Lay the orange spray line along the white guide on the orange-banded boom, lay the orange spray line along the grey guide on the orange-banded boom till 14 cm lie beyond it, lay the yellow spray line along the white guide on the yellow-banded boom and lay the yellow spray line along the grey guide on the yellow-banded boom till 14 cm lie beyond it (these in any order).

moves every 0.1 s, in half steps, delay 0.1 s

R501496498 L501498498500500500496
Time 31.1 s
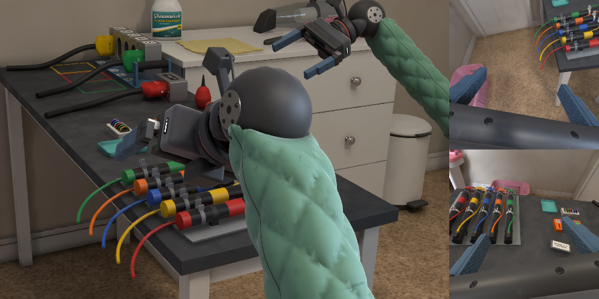C520 R538585624418539459446468578110e675647629 L484578444451554568587539532110e551629319

L501500506501494498500
L501500520505486495489
L500502537506478490500
L499506548509472488494
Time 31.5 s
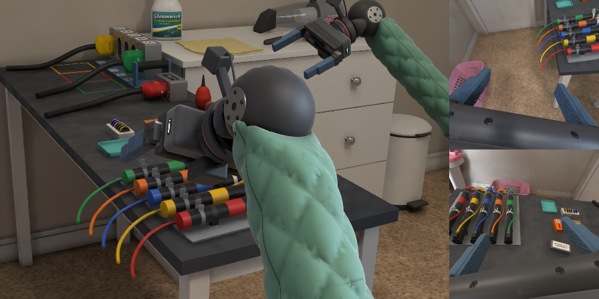C520 R538585624418539459446468578110e676647629 L483578449447555565585534541099e547630325

L500508551509468488500
L500508551509466486493
L500508553511466485500
L500510551511466485494
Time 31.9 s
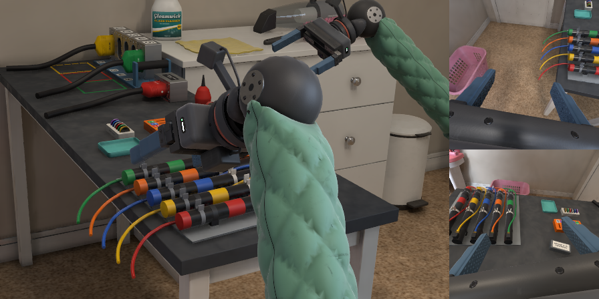C520 R538585624418539459446468578110e675647629 L482581461438556554574521564086e538634340

L499510549509468486500
L500510551509468488493
L500510551509468488500e466502576
L500512553509466486494e457470555
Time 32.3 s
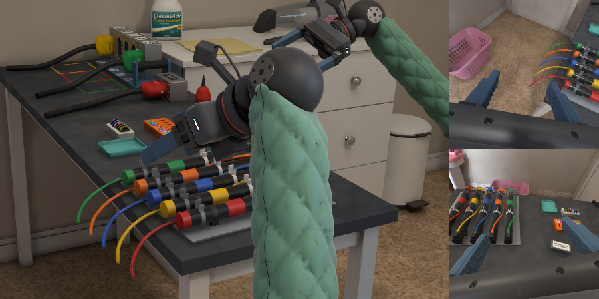C520 R538585624418539459446468578110e675647629 L482584471432559544560510579073e532637354

L500512551509466486500e453446536
L499514549509466486493e452440534
L499514548509468486500e456440539
L499514549511468485493e458442542
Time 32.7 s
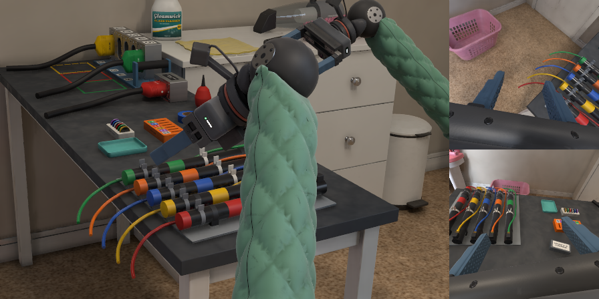C520 R538585624418539459446468578110e675647629 L481587483429564530538498592060e522627363

L500516551511468485500e461442546
L502518551511468485494e464444549
L499518549511466485500e465442551
L499520549509468486493e469446550
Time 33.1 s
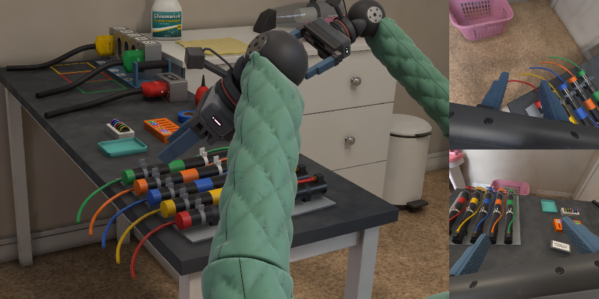C520 R538585624418539459446468578110e676646629 L481592495431570518513488598047e514614373

L499520548509468486500e473448551
L499520548511466485494e475448553
L498522546511468485500e480452554
L497524548511468485496e481448558
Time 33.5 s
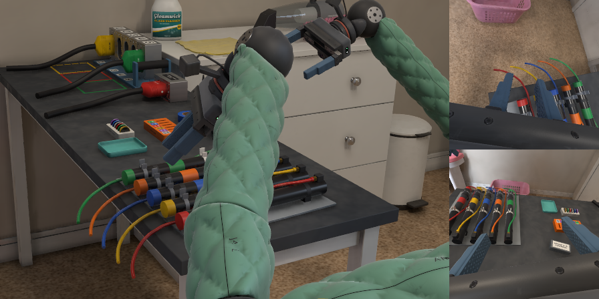C520 R538585624418539459446468578110e675647629 L480597505435576506486480597034e507602384

L496528546511468485500e484452555
L496530544511468485500e487456552
L496532544511468485500e489456552
L493534543510466483500e491460549
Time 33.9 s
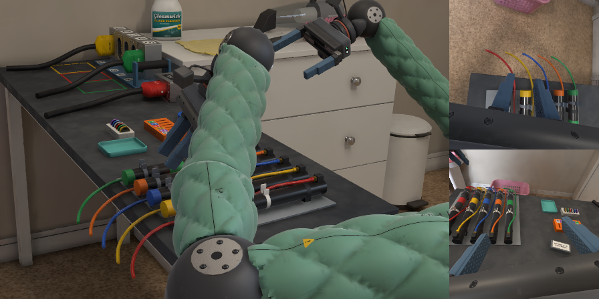C520 R538585624418539459446468578110e675646629 L478604516444583497460476589030e504591394

L493536539511466485500e493462549
L492538535511468485500e495462548
L490536529509472488500e496466538
L492530520508478490500e499476529
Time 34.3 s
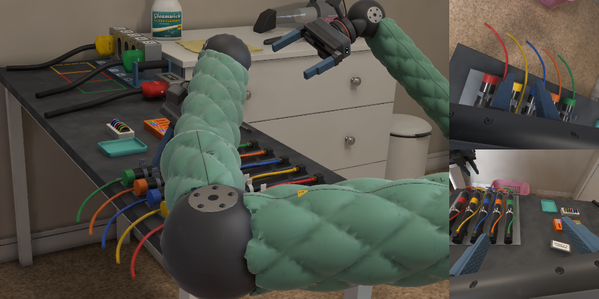C520 R538585624418539459446468578110e675647629 L476613525455589490437476573030e502581404

L496518509504486493500e499484523
L499504502e500492516
L502498500502498500500
hold
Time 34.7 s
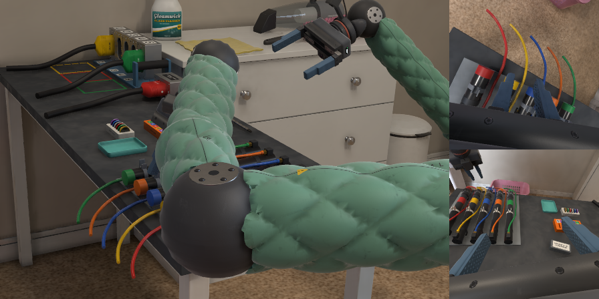C520 R538585624418539459446468578110e675647629 L475617527460591489429477567030e501577407

hold
L493508496
L477526491
L462550486
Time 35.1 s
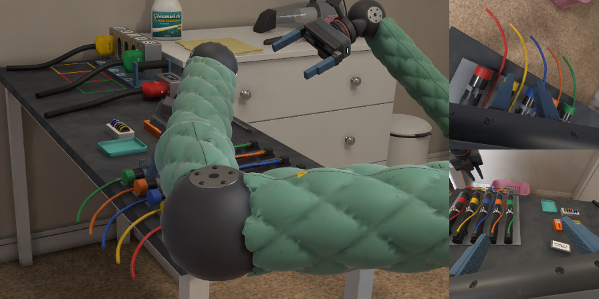C520 R538585624418539459446468578110e676646629 L474619527460591489429477566030e501577407

L451568485
L456574486
L469560489
L486540493
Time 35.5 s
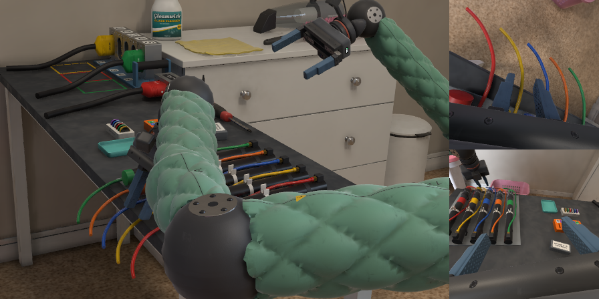C520 R538585624418539459446468578110e676646629 L464634524460591489429477566030e502584404

L497520497
L500506498
hold
hold
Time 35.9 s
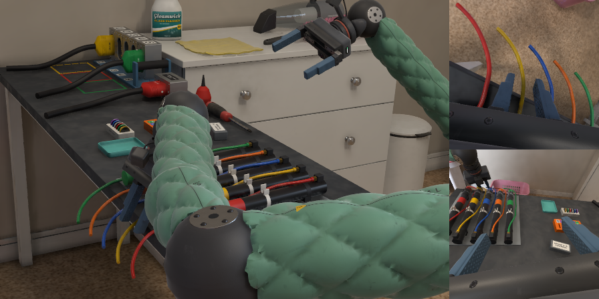C520 R538585624418539459446468578110e676647629 L462639523460591489429477566030e503587404

L502496500500500500470
hold
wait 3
L501496498
hold
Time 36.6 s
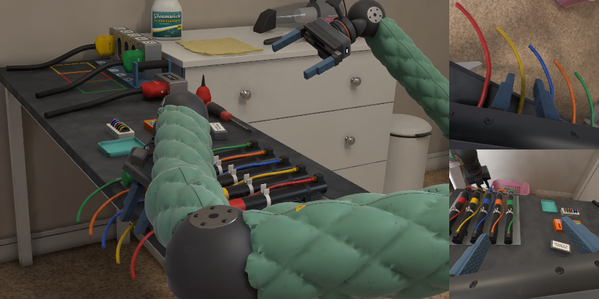C520 R538585624418539459446468578110e676647629 L462639524460591489429477566022e503587404

hold
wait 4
L503494497
hold
L503494497
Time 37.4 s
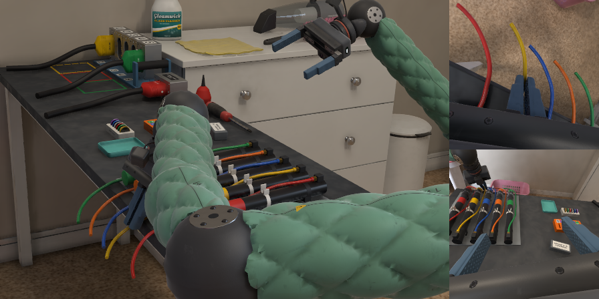C520 R538585624418539459446468578110e676647629 L463638523460591489429477566004e503587404

hold
hold
hold
L502476500500506500500
L502454500500510500500
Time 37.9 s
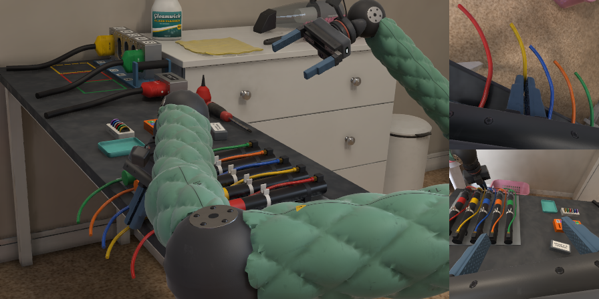C520 R538585624418539459446468578110e676647629 L463638523460591489429477567004e503587404

L501434498500514500500
L501426498500518500500
L502420500500518500500
L501422498500518500500
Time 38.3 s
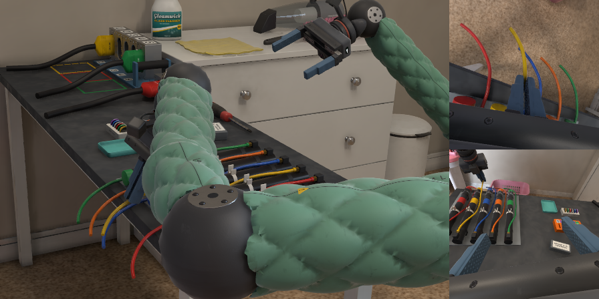C520 R538585624418539459446468578110e676647629 L463624523459591494438477575004e502580401

L505430485500518500500
L508446473502514500500e499472469
L509472469502508500500e500484473
L508492472e501502479
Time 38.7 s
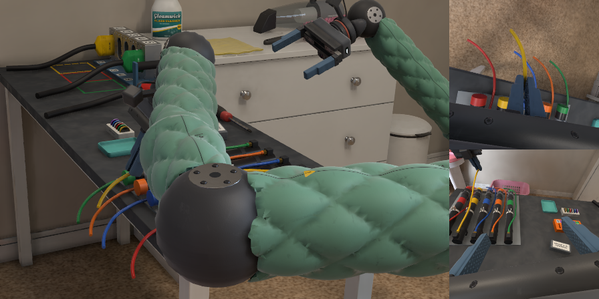C520 R538585624418539459446468578110e675647629 L464611520458591499447476581004e501573396

L504502483
hold
L499500496
R501496498
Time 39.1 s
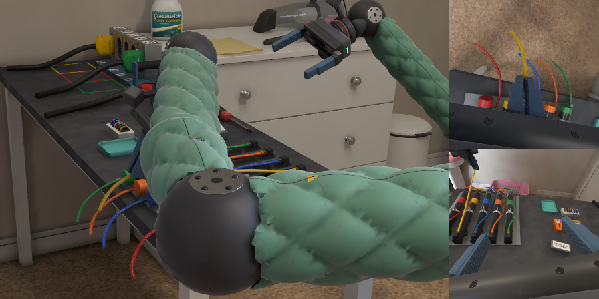C520 R538585624418539459446468578110e676647629 L465611518459591500447476582004e502572392

L499500496
L497508495
L492518494
L491526496
L490530500
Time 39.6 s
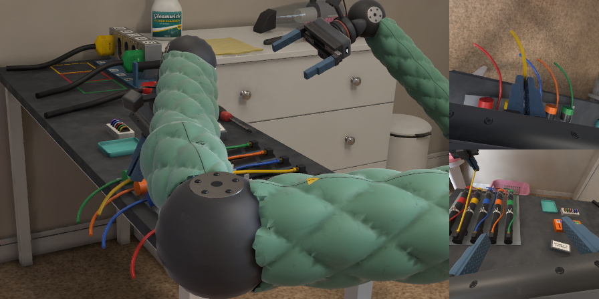C520 R538585624418539459446468578110e675647629 L464614517459591500447477582004e502575392

L488528503
L488526503
L492526500
L493528497
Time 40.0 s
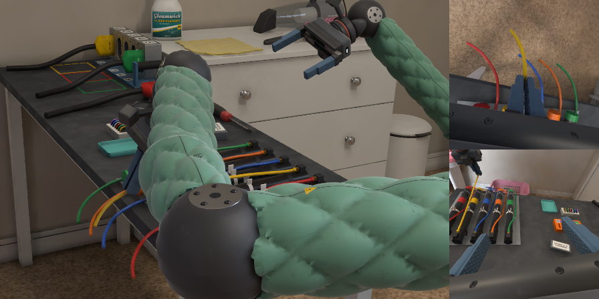C520 R538585624418539459446468578110e675647629 L463620518459591500447477582004e502577393

L495528497
L497528495
L497528495
L499526496
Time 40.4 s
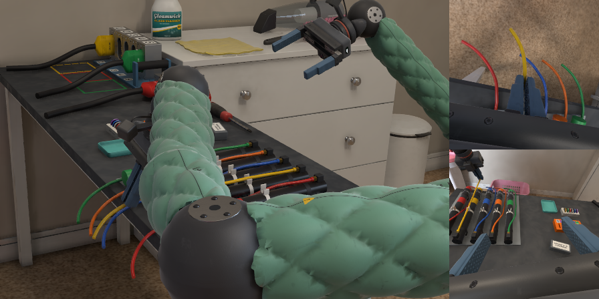C520 R538585624418539459446468578110e675647629 L462627518459591500447476582004e502581393

L502518500
L502512501
hold
L501500498
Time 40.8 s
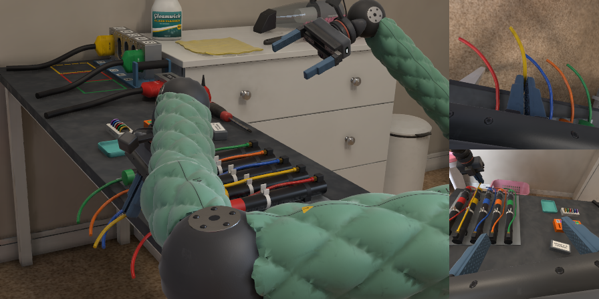C520 R538585624418539459446468578110e675647629 L462630519459591500447476582004e502583394

hold
R501496498
L501498498500500500526
hold
L500498498
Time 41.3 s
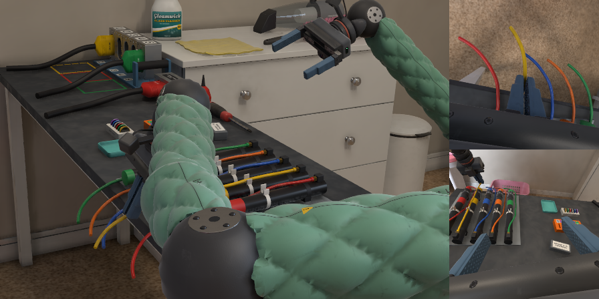C520 R538585624418539459446468578110e675647629 L463631519459591500447477582004e502583393

hold
hold
hold
L504492499
L504474501
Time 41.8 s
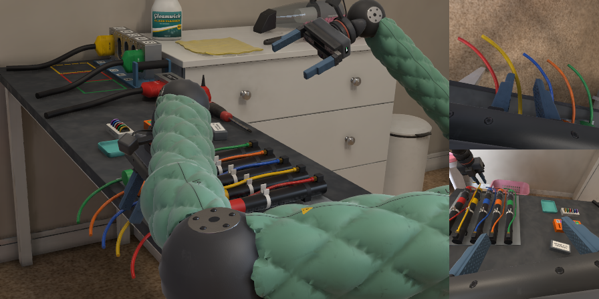C520 R538585624418539459446468578110e675647629 L462631519459591499447477582030e502583394

L506452507
L506436527500498500500
L503432551500494502500
L499454574499484502500
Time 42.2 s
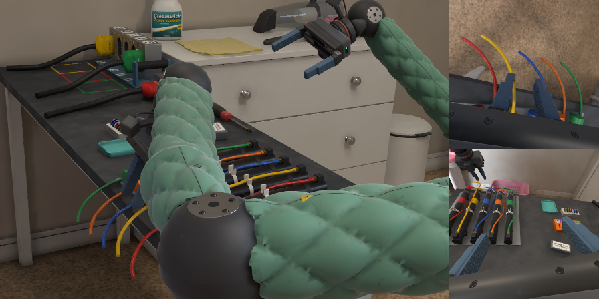C520 R538585624418539459446468578110e676647629 L463622522459591499447476581030e502579397

L494478590499476502500e504480622
L493492594500476502500e510492625
R503496497 L494496588500478502500e516498615
L495498567500484502500
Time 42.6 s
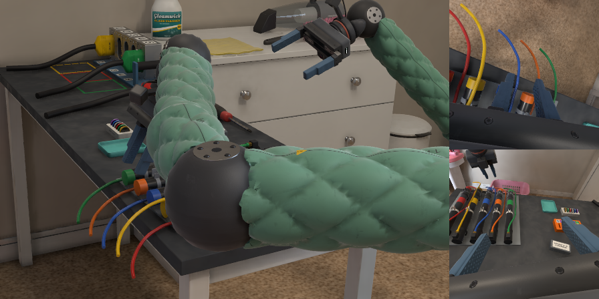C520 R538585624418539459446469578110e675646629 L462616540459591492435476573030e502574419

L496496544500490502500
R501494496 L499496521
L501496506500498502500
hold
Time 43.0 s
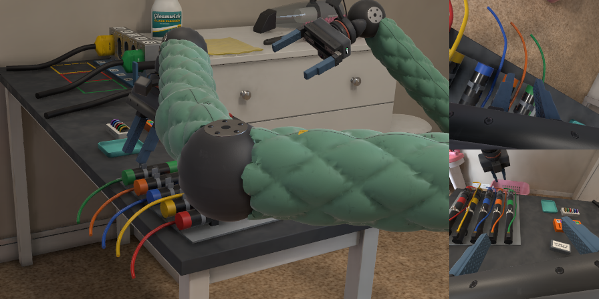C520 R538585624418539459446468578110e675646629 L460616551459590489429476567030e504573433

hold
L486518493
L471540488
R501498498 L457562483
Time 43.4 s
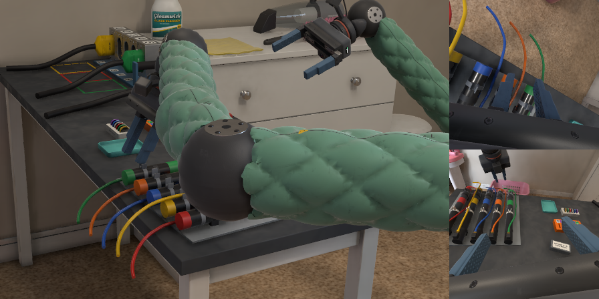C520 R538585624418539459446468578110e675646629 L458620551458590488429476566030e504575432

L453574484502502500500
L462572486
L475556489500500502500
L488534494
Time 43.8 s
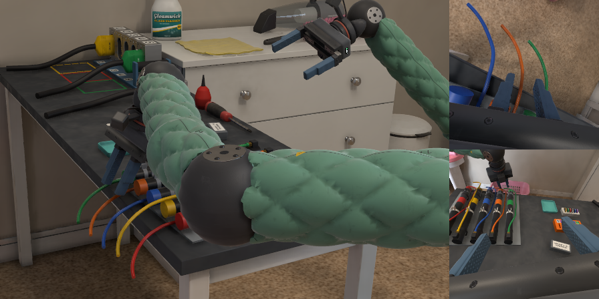C520 R538585624418539459446468578110e676646629 L450633548459591489430476567030e505581432

L497512497
hold
L501498498
L501498498500500500470
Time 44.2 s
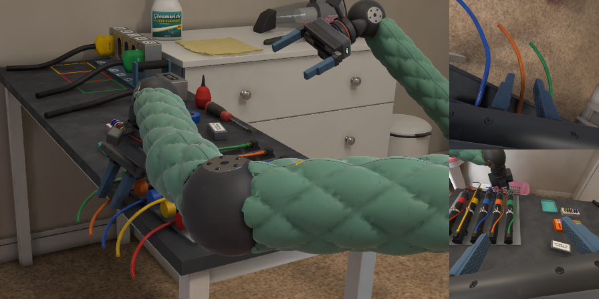C520 R538585624418539459446468578110e676646629 L448638548458590489430475567030e505584431

R502496500
hold
hold
hold
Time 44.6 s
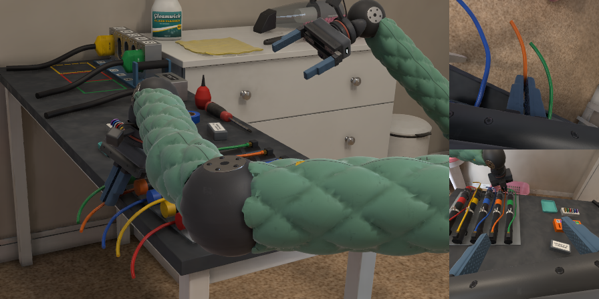C520 R538585624418539459446468578110e676646629 L448639548458590489430476567005e505584432

hold
hold
R501496498
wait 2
L502474500500506500500
L502450500500510500500
L501432498502514500500
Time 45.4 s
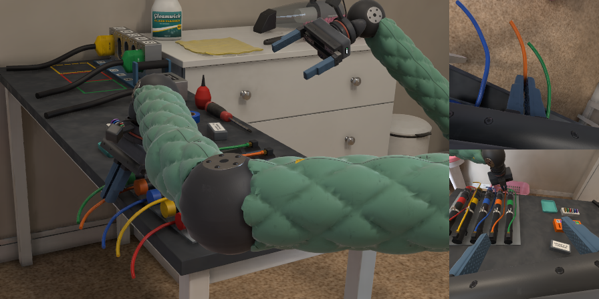C520 R538585624418539459446468578110e676646629 L448635548458590490432476569005e505583431

L501422498500518500500
L502418500500518500500
L503422497500518500500
L506430482500518500500
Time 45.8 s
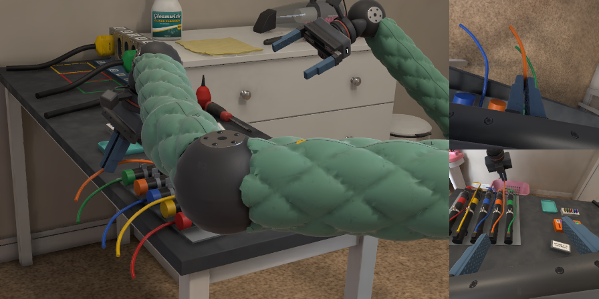C520 R538585624418539459446468578110e676646629 L448620548457590495441476577005e504575428

L509444469500514500500
L510472465500508500500
L509494469
L506502480500500500500
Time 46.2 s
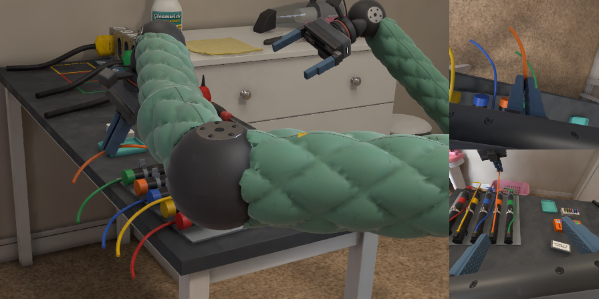C520 R538585624418539459446468578110e676646629 L451611542457590499448476582005e502570419

hold
hold
hold
L494506493
L492518494
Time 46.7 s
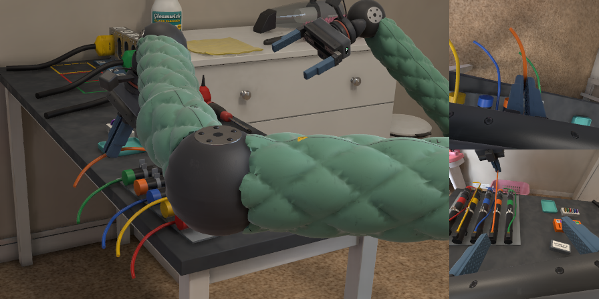C520 R538585624418539459446468578110e676646629 L451611541457590500448476582005e502570418

L489526496
L489528498
L488528501
L488528501
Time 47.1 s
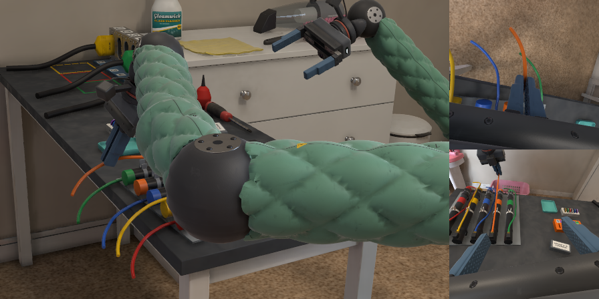C520 R538585624418539459446468578110e676646629 L450617541457590500448476582005e502573418

L489526498
L493526496
L495526495
L495528495
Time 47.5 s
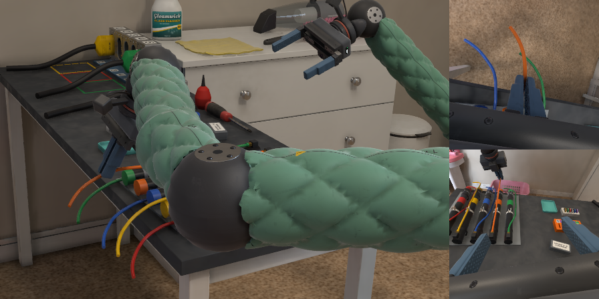C520 R538585624418539459446468578110e676646629 L448623542457590500448476582005e502577419

L497528495
L499526496
L501518498
L502512500
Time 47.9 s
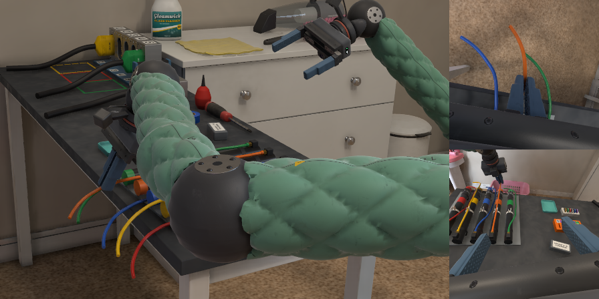C520 R538585624418539459446468578110e676646629 L448629542457590500448476582005e503580419

hold
hold
hold
L501500498500500500526
hold
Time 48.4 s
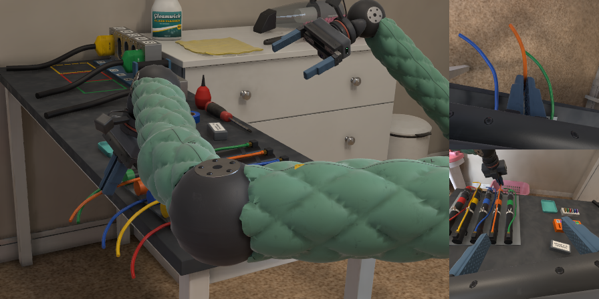C520 R538585624418539459446468578110e676646629 L448630543457590499448476582005e503580420

hold
hold
hold
hold
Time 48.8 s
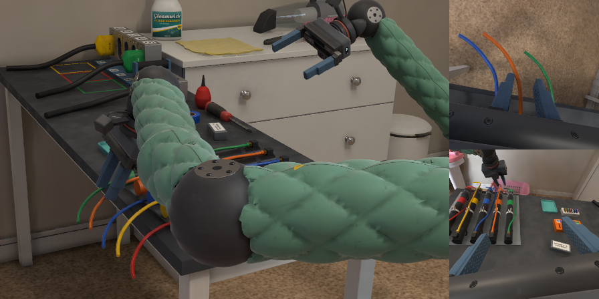C520 R538585624418539459446468578110e676646629 L448631542457590499448476582031e503581419

L503492497
L507476496
L511454493
L522432489
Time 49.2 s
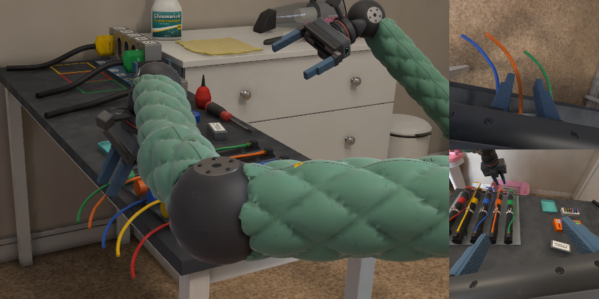C520 R538585624418539459446468578110e676646629 L449628542457590499448476582031e503580419

L533416484500500500536
L545414481
L552418478500500500540
L554426475500498500539
